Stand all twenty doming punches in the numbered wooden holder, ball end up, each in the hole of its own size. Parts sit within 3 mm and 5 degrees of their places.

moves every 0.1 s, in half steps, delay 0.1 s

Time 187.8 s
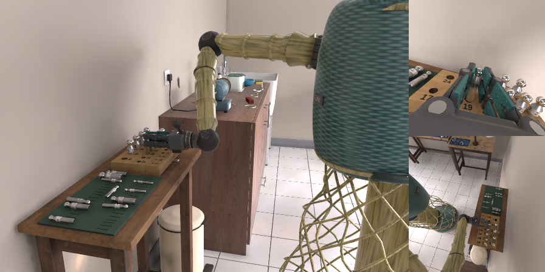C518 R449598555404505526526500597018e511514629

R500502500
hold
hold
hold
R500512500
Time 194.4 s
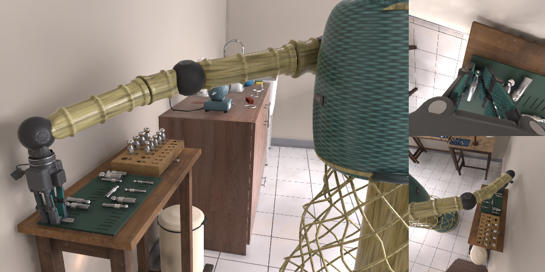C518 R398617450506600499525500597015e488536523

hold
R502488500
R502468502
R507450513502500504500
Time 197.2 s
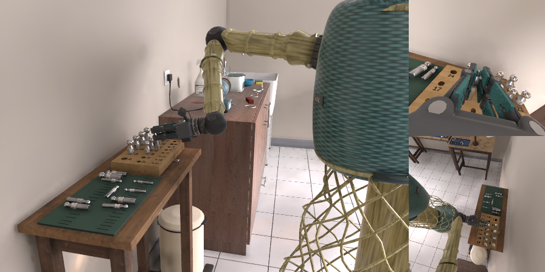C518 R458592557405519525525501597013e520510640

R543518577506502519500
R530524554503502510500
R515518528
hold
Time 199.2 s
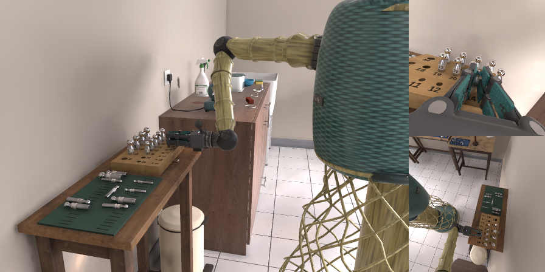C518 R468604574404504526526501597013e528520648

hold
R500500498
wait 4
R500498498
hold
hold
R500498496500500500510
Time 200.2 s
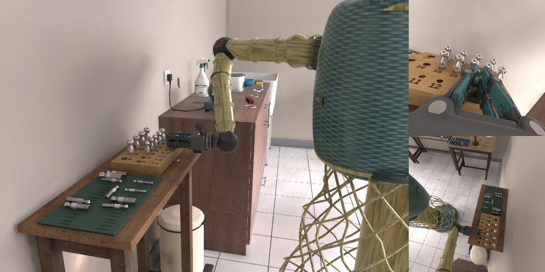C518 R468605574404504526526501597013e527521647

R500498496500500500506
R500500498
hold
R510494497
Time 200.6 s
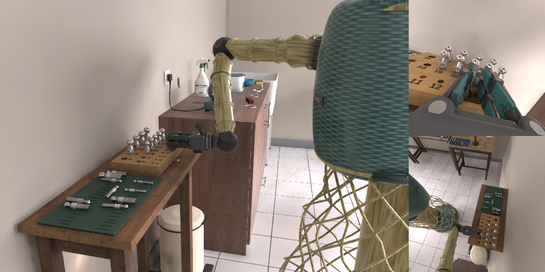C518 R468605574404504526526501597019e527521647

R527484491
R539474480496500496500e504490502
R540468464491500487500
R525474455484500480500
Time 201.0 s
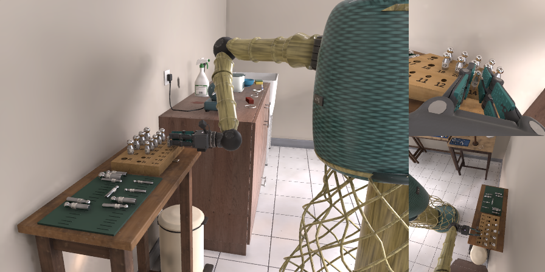C518 R473602572404505526526501597019e528520648

R501488458479502475500
R482498462475502471500
R476500461475502471500
R476500461475504471500
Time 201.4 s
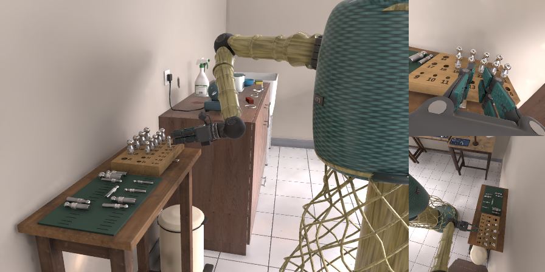C518 R475599563407526524528510595019e529516648

R476500461473506471500
R476500461473508471500
R476500461473508471500
R474500461475508473500
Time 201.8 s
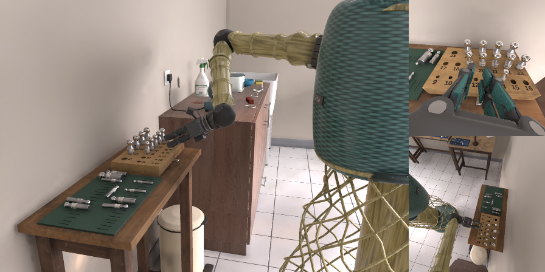C518 R470599555416550521536522591019e527512647

R472500461475510473500
R473500459475514473500
R473500459475514475500
R473500459477516475500
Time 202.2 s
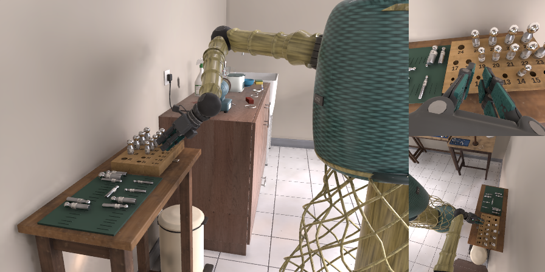C518 R464600546430570516548530582019e524508644

R472500461477518475500
R473500459477520475500
R473500459479520475500
R473500459480522478500
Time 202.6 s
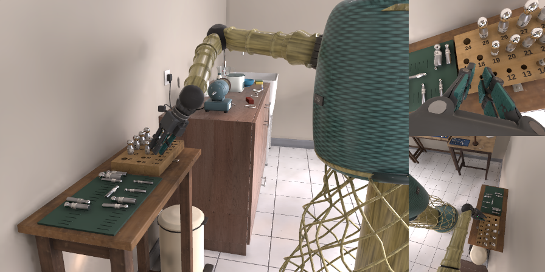C518 R458600537446584511565532569019e519507638

R471500456480524480500
R471500456480526480500
R471502458482526480500
R471502458484528480500
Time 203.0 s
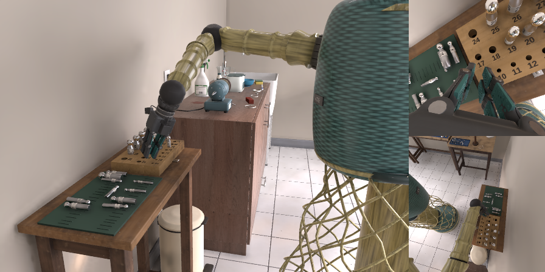C518 R452600528463593506581529551019e512507631

R469500456484530480500
R469500456486530482500
R471502456488530484500
R471504458490532485500
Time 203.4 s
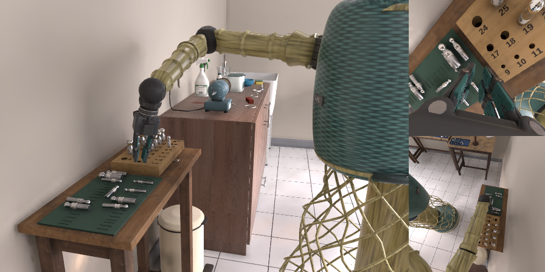C518 R445601519478598502594520529019e506509622

R471502456492534485500
R471502456491534487500
R471502458491534487500
R469502458493536487500
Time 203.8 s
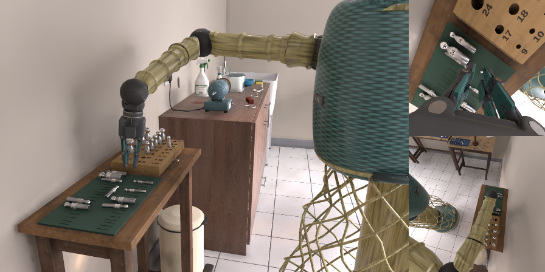C518 R439601509490600499599510503019e499512612

R465504452495536489500e472518444
R466510450497530492500e474520445
R467516454498522496500e478522449
R475514469500512500500e484516462
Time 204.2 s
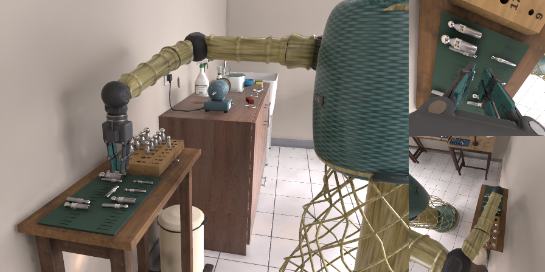C518 R432603499499600496597500477019e494516600

R490508485e492508481
R498500496e498498496
hold
R500500498
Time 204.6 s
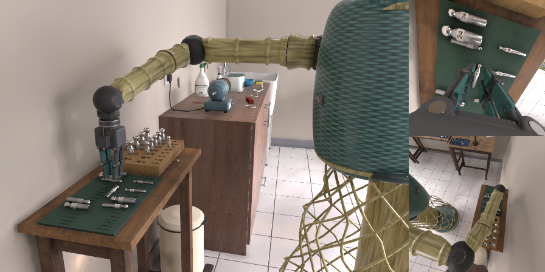C518 R428605495499600497596500472019e492517595

R498500504500496500500
R494500513500490500500
R494500521500480500500
R493500525500470500500
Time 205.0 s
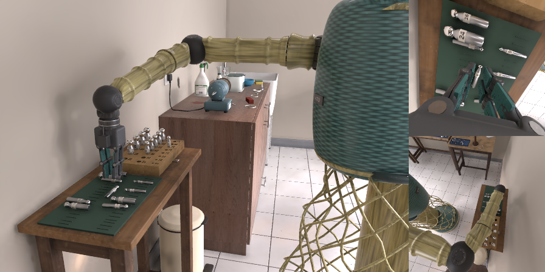C518 R428605496499600497597500476019e492517595

R491500523500464500500
R492500521502462500500
R494498519502462500500
R494498519500460498500
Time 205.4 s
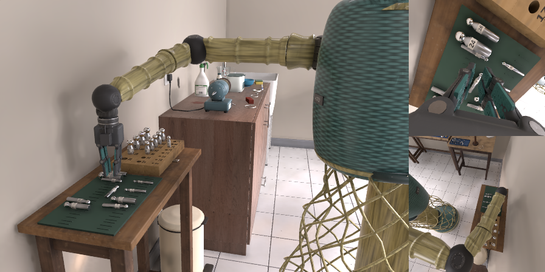C518 R426605501500600497600500501019e493517598

R494500519500460498500
R494500519500462500500
R492500519500462500500e505508513
R492498519500462500500
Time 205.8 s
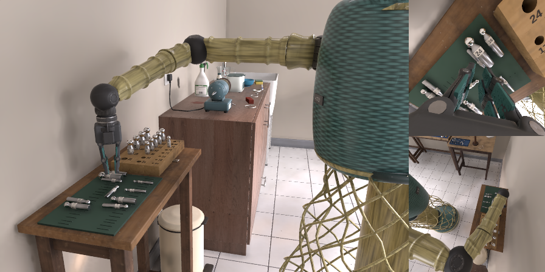C518 R424605506502600497595499530019e494518600

R492500519500462500500
R492498521500462500500
R494500521502462500500
R494498519500462500500
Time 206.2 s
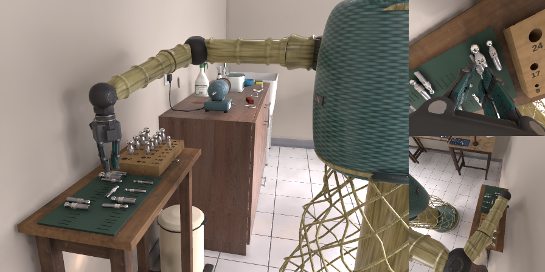C518 R422605510503600497582499557019e495519602

R494498517500462500500
R494500517500462500500
R492500519500462500500
R492500519500462498500
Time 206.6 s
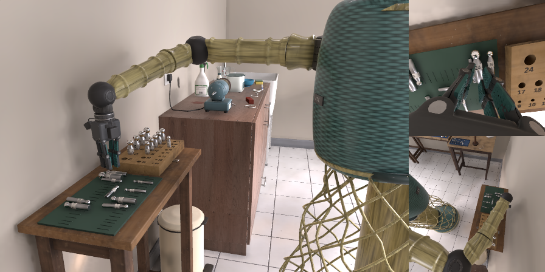C518 R421605514503600498563499578019e495519603

R492498519498462498500
R494500519498462500500e505510509
R493500523500466500500e507512513
R493500525500472500500e503506508
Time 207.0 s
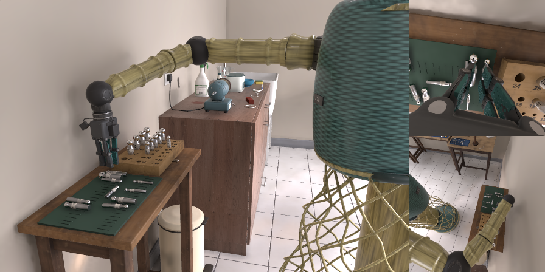C518 R419605519505600498537500593019e496519605

R492498517500482500500
R495498507
R500500500
R502500500
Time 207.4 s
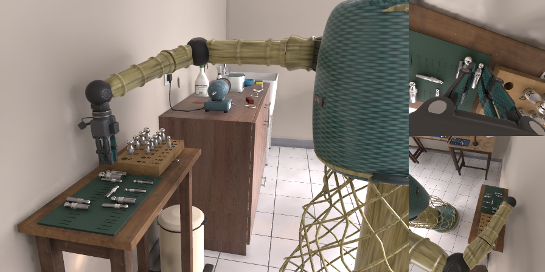C518 R418605523505600499524500597019e497520606

hold
R502506502500502500500
R502518504
R503530506500504498500
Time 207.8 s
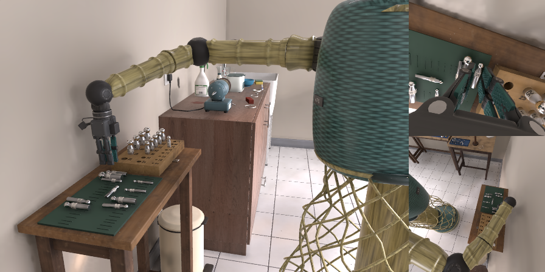C518 R418605523505600499524500597019e497520607

R504538504
R502538502
R502530500
R502520500
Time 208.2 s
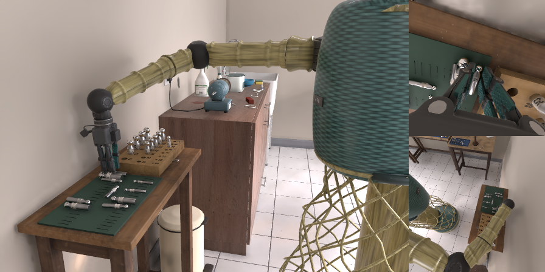C518 R418613524506600499526500597019e497524606

R500512500
R500508498
hold
R500500500
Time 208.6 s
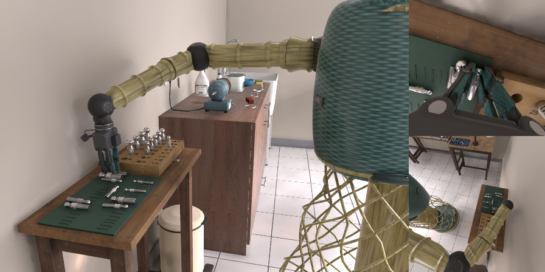C518 R418616524506600499526500597019e496525606

hold
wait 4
R502498500
hold
hold
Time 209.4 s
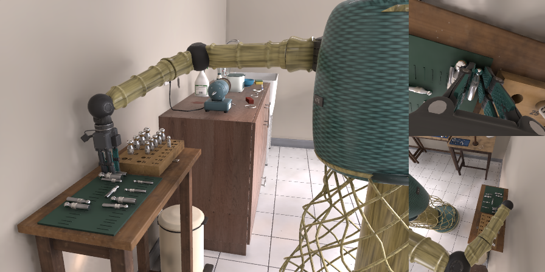C518 R418616524506600499526500597019e497525606

hold
R500500500500500500481
hold
hold
hold
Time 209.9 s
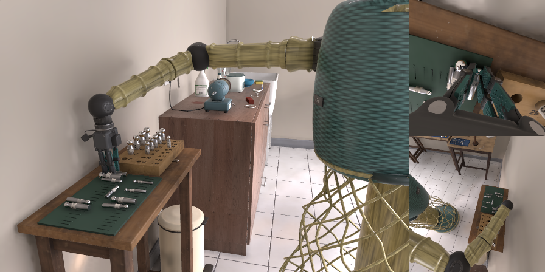C518 R418616524506600499526500597015e497525606

R500488500
R500468500
R502440502501500508500
R507412507504500519500
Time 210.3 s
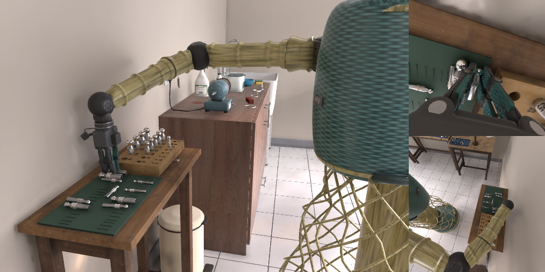C518 R418613525506600499526500596015e497524607

R515402514507500527500e527446549
R522412523508500531500
R528432535510500535500
R535446546510500535500
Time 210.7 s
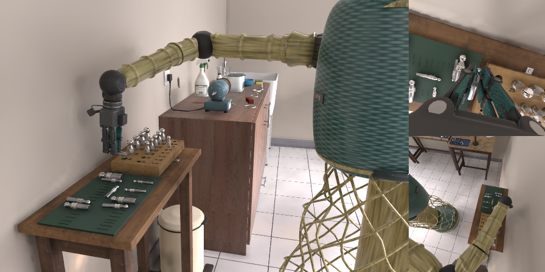C518 R421594528487599503526501596015e502512617

R542450551510500535500
R550460556510500535500
R552472558510500535500
R553482563510500535500
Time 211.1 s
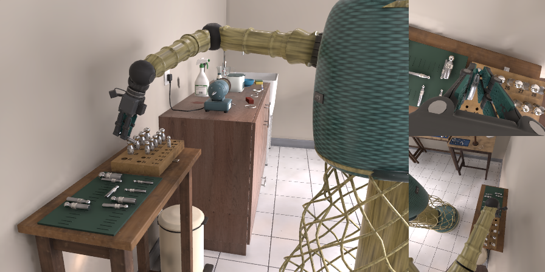C518 R429584539459591510526501597015e514505633

R551488562510500533500e563514562
R553492563512500536500e566522560
R555496565512500536500e568528558
R553496563510500535500
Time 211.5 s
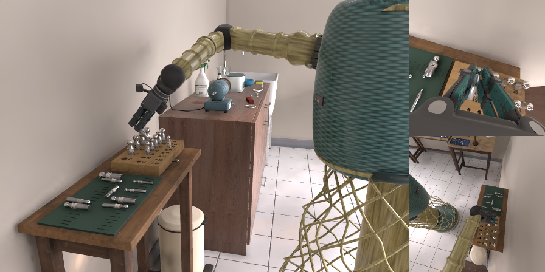C518 R441581553436575516526501597015e529508648

R553502563510502535500
R553506563512502538500
R553508563512500538500
R555510563512500538500
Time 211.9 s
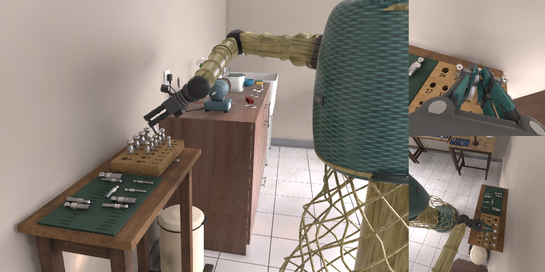C518 R452581567418554522526501597015e544514660

R555514563512500536500
R551518562512500538500
R551528560510500537500
R553542561510502535500
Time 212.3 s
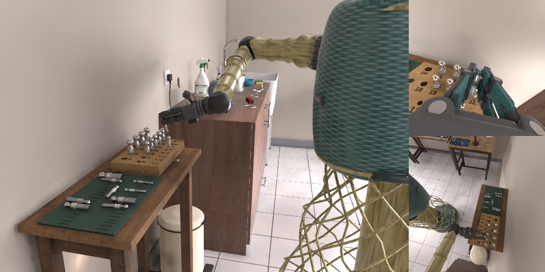C518 R464583581407527524526501597015e560521669

R544552551509502527500
R526556533506502517500
R512544516503500508500
R504520504
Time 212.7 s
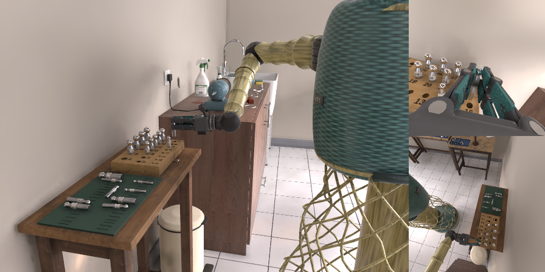C518 R473593591404506526526501597015e567527671

R502506500
hold
hold
R498498498
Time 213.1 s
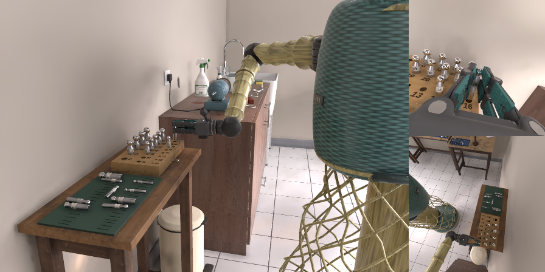C518 R474596592404505526526501597015e567528671

hold
R498498496
hold
hold
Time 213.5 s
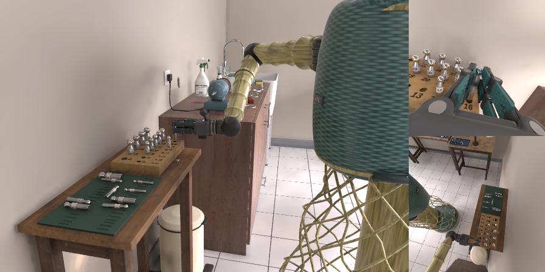C518 R473596592404505526526501597015e566528671

hold
R502508502
R502514502
R500512500
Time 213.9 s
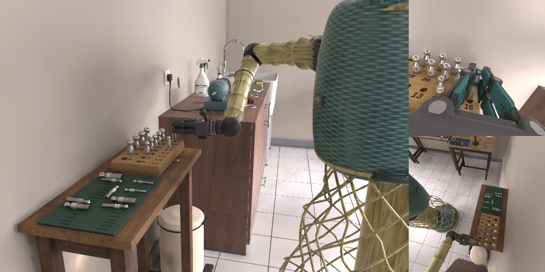C518 R473596592404505526526501597015e566529671

R500506500
R502502500
hold
R500498498
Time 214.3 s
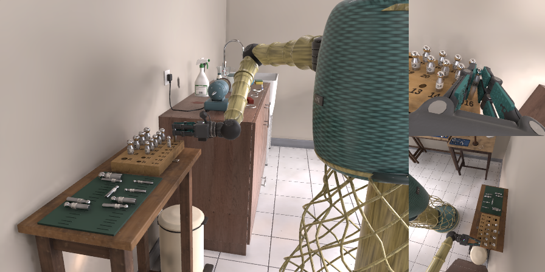C518 R473598592404505526526501597015e565529670

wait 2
R500498500
R500506498
R500520498
R500530498
R502530500
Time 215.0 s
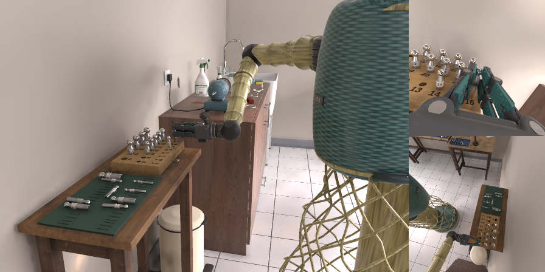C518 R473600592404505526526501597015e564530670

R502520500
R500508498
hold
hold
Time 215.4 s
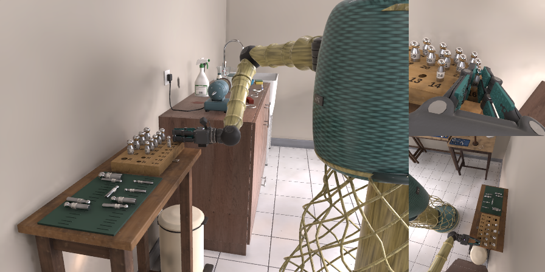C518 R473605592403505526526501597015e561531668

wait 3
R502500500
hold
R502498498
R502498500
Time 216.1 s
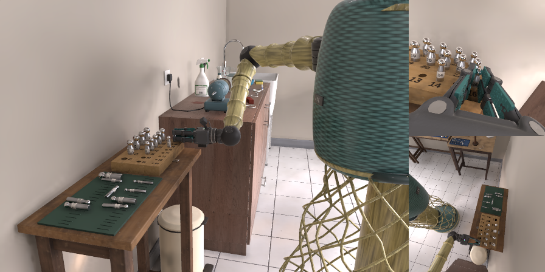C518 R473605592404505526526501597015e561531669

hold
R502498500502502500516
hold
hold
R502500498500500500500
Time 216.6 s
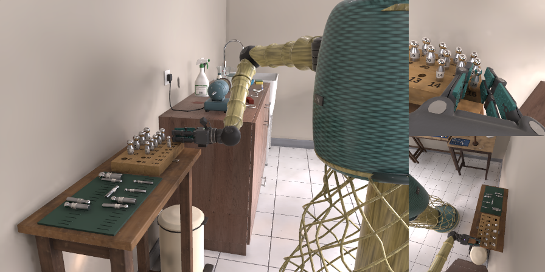C518 R473605592404505527527500596032e561531668

R511494495
R525484489
R546466485498496496500
R565446479493488489500
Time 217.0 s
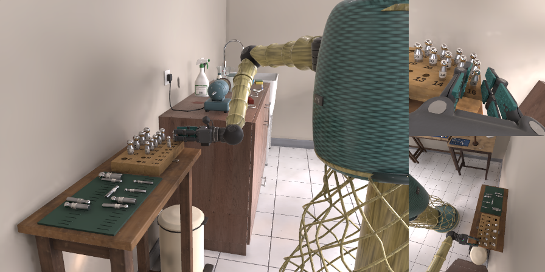C518 R477603591404505526526500597031e562531669

R550438468490484483500
R508448451487480476500
R467466438485478474500
R449478438483478472500
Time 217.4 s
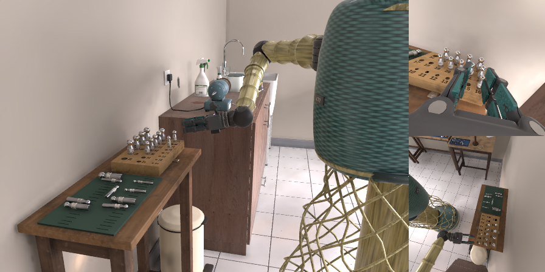C518 R484592583403521513514506599031e578526675

R444484441481478472500
R442486441481480472500e473482493
R437488438481482470500e455480487
R433490438482484468500e442476481
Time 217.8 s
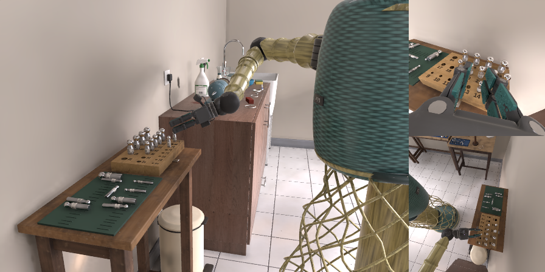C518 R472589570409542495502517599031e574522674

R432492440482486468500
R433492438482490468500
R433492438484492466500
R432492440486492464500
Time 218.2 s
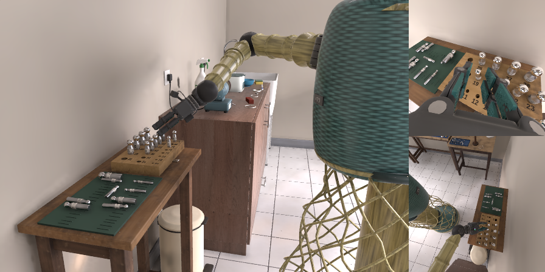C518 R457588557423561480499530595031e559515668

R432494442488494462500
R434496442490498463500
R436498442494500463500
R436500444496500461500e410456423
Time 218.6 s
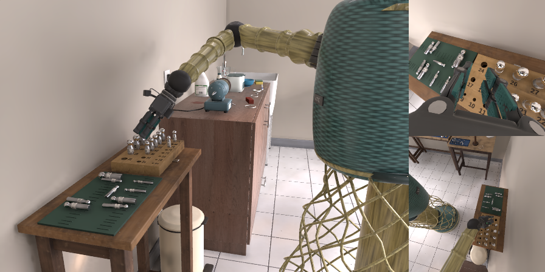C518 R443587544443578472505537593031e540504656

R436504444498500462500
R438510445498500462500
R438514447500498462500
R440520447504498462500
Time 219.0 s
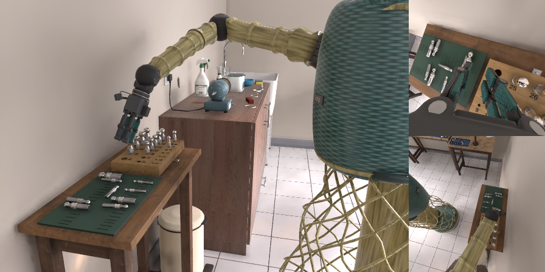C518 R429589532468590471515535592031e521496638

R444530447504498462500
R447546450506498464500
R456558459505498472500
R475560475504500484500
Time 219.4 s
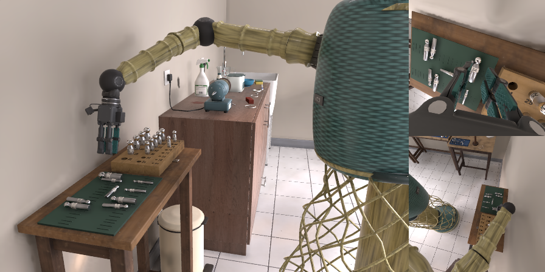C518 R417597521495597474522526594031e503501616

R491544491501500494500
R498518498500500500500
hold
hold
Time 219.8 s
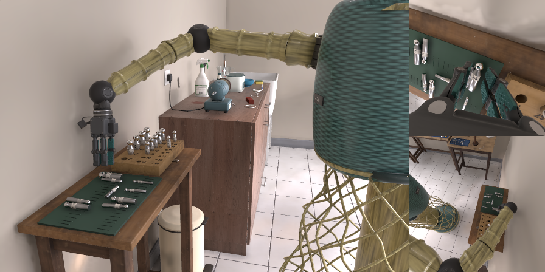C518 R415605519501597475523524594031e498507608

R500500500
hold
R502502502
R500512500500502500500
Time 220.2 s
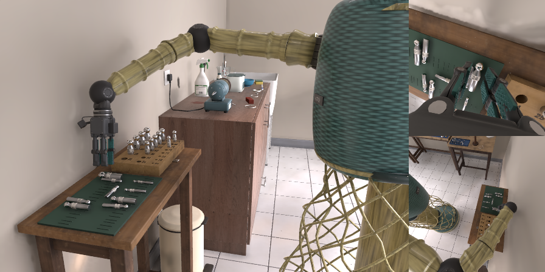C518 R415605519500597475523524594031e498507608

R498522498500506502500
R498530496
R500534496500504502500
R498530496
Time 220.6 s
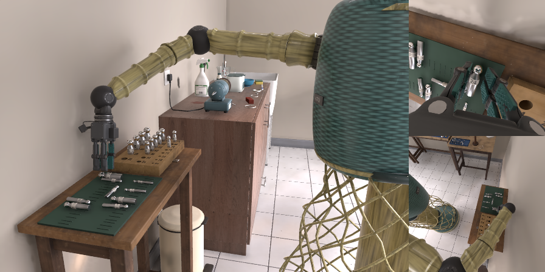C518 R414610518499597475525525594031e498509608

R499522494
R499514494
R500510496
hold
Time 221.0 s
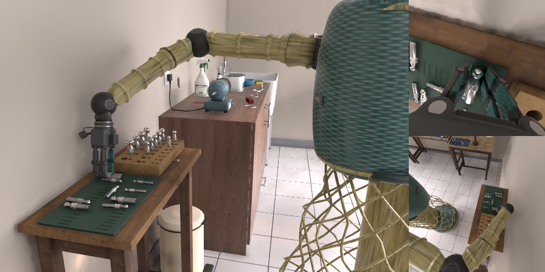C518 R414615517498597475526525593031e497511606

hold
hold
R500500498502500500469
hold
R500500498500500500500
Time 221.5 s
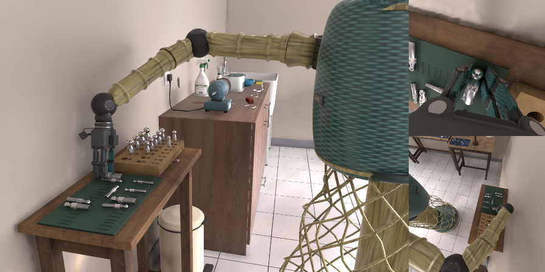C518 R414615517498597475526524593029e496512606

hold
R502488502
R502470504500500502500
R501456506503502510500
